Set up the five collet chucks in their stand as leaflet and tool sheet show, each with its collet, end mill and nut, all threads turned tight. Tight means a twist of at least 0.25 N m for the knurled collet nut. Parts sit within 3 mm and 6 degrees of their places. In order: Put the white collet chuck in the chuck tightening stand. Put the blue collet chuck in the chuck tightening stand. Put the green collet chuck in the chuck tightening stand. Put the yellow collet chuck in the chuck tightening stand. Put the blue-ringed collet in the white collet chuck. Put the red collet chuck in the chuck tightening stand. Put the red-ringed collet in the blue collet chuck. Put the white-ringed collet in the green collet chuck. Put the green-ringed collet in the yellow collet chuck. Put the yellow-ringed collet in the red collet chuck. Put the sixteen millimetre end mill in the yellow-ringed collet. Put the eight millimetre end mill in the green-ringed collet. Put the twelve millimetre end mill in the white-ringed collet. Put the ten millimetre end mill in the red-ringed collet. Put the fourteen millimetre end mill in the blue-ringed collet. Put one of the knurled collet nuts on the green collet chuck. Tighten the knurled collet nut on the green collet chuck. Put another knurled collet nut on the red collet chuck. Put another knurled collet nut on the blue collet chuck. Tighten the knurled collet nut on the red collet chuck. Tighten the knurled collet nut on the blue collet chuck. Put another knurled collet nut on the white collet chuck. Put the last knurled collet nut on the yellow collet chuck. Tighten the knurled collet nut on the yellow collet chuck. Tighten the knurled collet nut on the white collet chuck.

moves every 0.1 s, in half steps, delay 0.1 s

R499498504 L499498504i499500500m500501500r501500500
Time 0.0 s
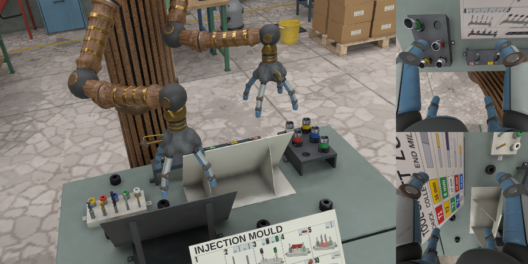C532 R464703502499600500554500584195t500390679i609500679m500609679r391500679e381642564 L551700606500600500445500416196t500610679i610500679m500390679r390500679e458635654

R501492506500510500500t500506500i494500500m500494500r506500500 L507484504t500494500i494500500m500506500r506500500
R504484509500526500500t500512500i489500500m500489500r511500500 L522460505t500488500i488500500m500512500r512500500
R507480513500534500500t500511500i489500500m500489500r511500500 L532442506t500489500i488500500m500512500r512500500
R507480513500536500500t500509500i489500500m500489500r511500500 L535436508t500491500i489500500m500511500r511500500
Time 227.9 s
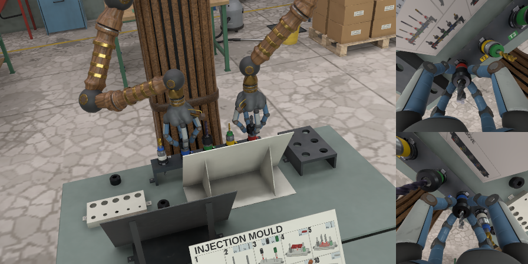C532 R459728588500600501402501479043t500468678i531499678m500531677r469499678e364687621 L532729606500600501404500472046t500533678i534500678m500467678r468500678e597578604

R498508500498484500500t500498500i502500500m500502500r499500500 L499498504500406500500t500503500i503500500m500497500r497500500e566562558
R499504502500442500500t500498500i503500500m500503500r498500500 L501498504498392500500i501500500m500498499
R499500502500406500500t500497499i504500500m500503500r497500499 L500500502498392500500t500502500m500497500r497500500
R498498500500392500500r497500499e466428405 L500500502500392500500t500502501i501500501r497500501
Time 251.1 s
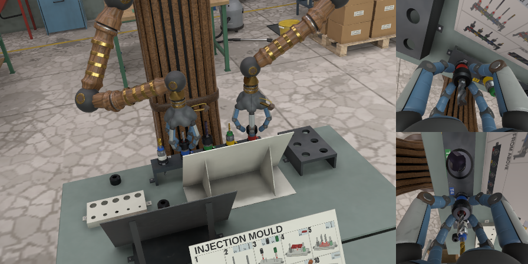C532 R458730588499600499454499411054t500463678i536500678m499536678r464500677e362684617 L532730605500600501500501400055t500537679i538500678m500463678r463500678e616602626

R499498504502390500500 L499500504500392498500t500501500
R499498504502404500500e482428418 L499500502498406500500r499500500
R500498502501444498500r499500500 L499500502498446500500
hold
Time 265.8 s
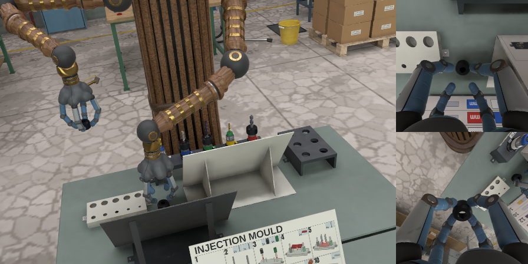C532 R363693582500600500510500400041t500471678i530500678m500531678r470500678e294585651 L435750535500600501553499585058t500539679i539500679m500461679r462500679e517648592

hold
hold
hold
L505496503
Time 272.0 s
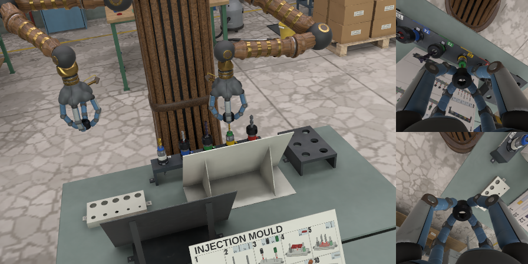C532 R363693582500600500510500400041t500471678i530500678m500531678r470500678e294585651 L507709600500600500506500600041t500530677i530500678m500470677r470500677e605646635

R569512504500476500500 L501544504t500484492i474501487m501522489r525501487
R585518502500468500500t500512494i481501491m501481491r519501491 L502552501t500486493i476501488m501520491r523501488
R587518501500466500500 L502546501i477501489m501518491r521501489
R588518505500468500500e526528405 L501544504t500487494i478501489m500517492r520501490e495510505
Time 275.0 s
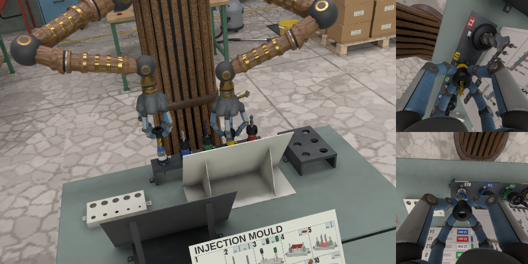C532 R434710583500600500587500450041t500471678i530500678m500532678r469500678e334611578 L507730600500600500599500486042t500531677i531500678m500470677r470501677e601616612

R497542503 L500502502500592500500m501513494e465434451
R497548503 L500502502500610500500
R499544502 L500502502500610500500
R500542502 L500502502498610500500e447428451
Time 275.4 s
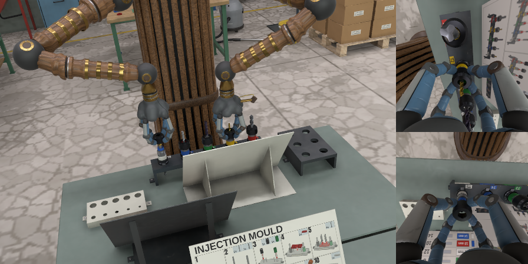C532 R434719583500600500587500450041t500471678i530500678m500532678r469500678e335616579 L508730600500600501571500429042t500531677i531500678m500470677r470501677e596605604

R501542504 L500502502498610500500
R501538504 L500502502500610500500
R500532502e508516500 L500502502502610500500
R500520502e509506496 L500502502500610500500
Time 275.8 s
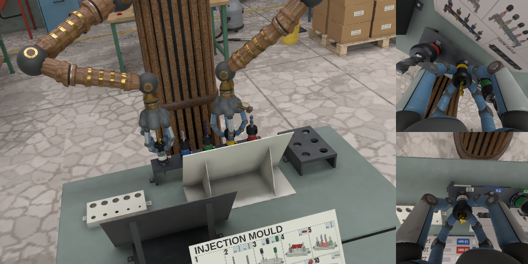C532 R434728583500600500587500450041t500471678i530500678m500532678r469500678e336622580 L508730600500600500496500400042t500531677i531500678m500470677r470501677e584589594

R500508502500506500500e502508501 L499502502500610500500
R499500502500540500500e489534523 L499502502500604500500e442460475
R499500502500576500500 L498502500500598500500e473488490
R500500502500592500500t500511495i482500491 L500502502500596500500e493498498
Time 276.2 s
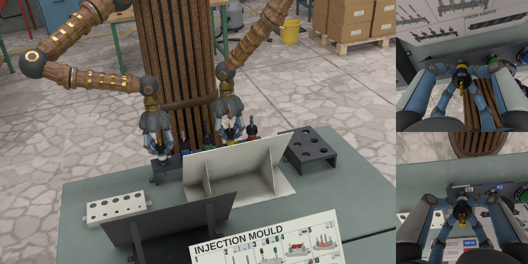C532 R434730583500600500575500434041t500471677i531500678m500532678r470501678e335626582 L508730600500600500426500433042t500531677i531500678m500469677r470500677e569577587

R500502502500596502500 L500502502500596500500e498502499
R500500502500600502500 L499504502500578500500t500494498i489501496m500508497r510501496e500502498
R498500500500604500500 L499504502500540502500t500499500i499500500m500501500r501500500
R498502500500608500500 L499500502t500501500i501500500m500499500r499500500
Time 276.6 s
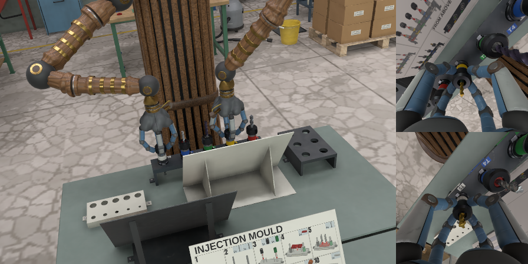C532 R434730583500600501512501401041t500471678i531499678m501532677r470501678e332642595 L508730600500600500401500488042t500531677i531500678m500469677r470500677e568577587

R498500500500610502500 L499496502t500502500i501500500m500499500r499500500
R499500502500612502500i481502492r517500492e521586577 L499494502500480500500t500502500i502501500m500498500r498500500
R499502502499612502500 L500496502500436500500t500503500i502501500m500498500r498500500
R498500500499610502500 L502498501500404500500i503501499m500498499r497500499
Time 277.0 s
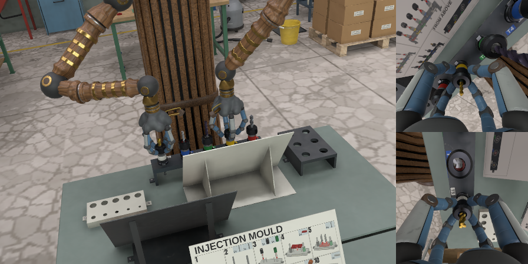C532 R434730583501600501435501424041t500470678i531499678m501531677r470500678e334661612 L507729600500600500403500477048t500533677i533500679m500466678r467500678e570577587

R498500500500610502500i481503491m498483492r517500492 L502500501500392500500
R496502501500610502500e552574578 L501500504500392500500t500501500i504500500m500498500r497500500
R496502501500610502500 L501500504500392500500t500502501m500497501r496500501
R496502501500590502500t500507497i490501496m499490496r510500496 L499500502500392500500t500503501i503500501m500497502
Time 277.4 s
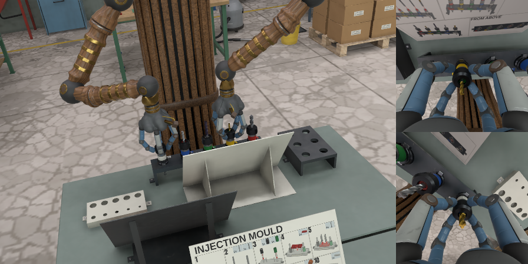C532 R434730583501600500400501497041t500470678i531499678m500531677r470500678e343679631 L508729600500600500450500414052t500536677i537500678m500464677r464500677e585590595

R497502503499546504500t500501500i499500500m501499500r501500500 L499500502498392500500t500503501r497500501
R497500503t500499500i501500500m501501500r500501500 L499500502498392500500m500498501r498500501
R498496500500502502500t500499500i502500500m501502500r499501500 L500500500500392500500
R498496500500480500500t500498500i502500500m500502500r498501500 L500500500500392500500
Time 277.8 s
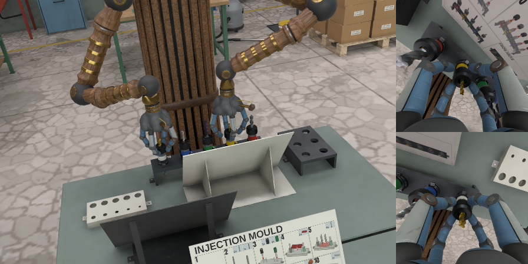C532 R434730583500600500404500527045t500468679i532499678m501532678r468500678e350686639 L508729600499600500530500405058t500538678i539500679m500461679r461500678e597606605

R498496500500436500500i502500500m500503500e462460446 L499500502500392498500
R498498500500402500500t500494499i505501500m500505500r495500499 L499500504500392498500t500501500
R500498500500392500500t500495500m500504501r495500500 L499500502498392500500
R500498502500390498500e450422415 L499500502498392500500
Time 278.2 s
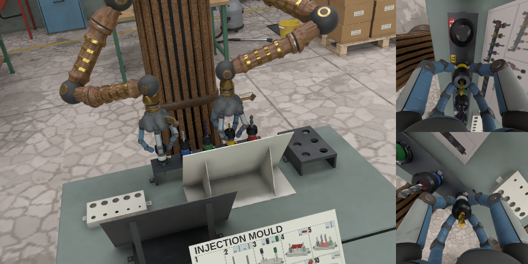C532 R434729582499600500403499476053t500464678i536499678m501536677r465500678e343679629 L508729600500600500591500457059t500539678i539500679m500461679r461500679e604623617

R501498504500390498500m499501501 L500500502500392500500
R501498504500390498500 L500500502500392500500e497576554
R501498504500392498500m500501500 L500500502500392498500
R499498502501392498500e484410419 L499500504500392498500
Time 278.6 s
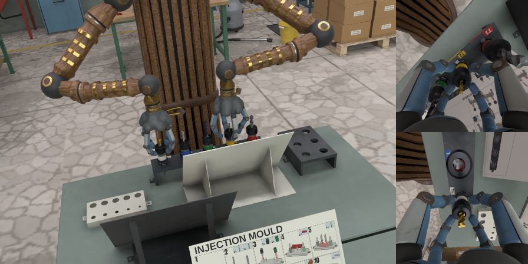C532 R434729582499600499453499412057t500462679i538500678m500538679r462500678e334661611 L508729600499600500592500538059t500540678i539500679m500461679r461500679e606641631

R499498502502392500500 L500500502500392500500
R500498502500392500500 L500500502500392500500
R500498502500392498500e507408428 L501502504500392498500
R500498502501392498500 L499500504498392499500
